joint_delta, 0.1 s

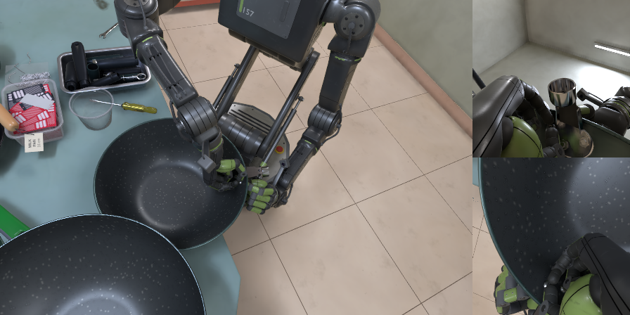R joints 84 1 -94 66 101 -64 112, 477 171 81, -41 76 -50, 44 -31 -84, 0, tips 17 37 106, 19 53 107, 7 44 67, -10 42 60, -22 40 54. L joints 6 12 -12 68 3 69 84, 482 173 85, 43 -77 46, -41 -62 -66, 0, tips 18 -36 105, 18 -58 108, 7 -44 75, -10 -41 67, -21 -41 60. Torso joints 275. Camera 849 244 750, -53 -15 -83, -48 86 16

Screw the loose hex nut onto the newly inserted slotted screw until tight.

Rt500502499i500498499m500500500r500500500l500500500 Lt499496499i501504499m500500500r500500499l500500500
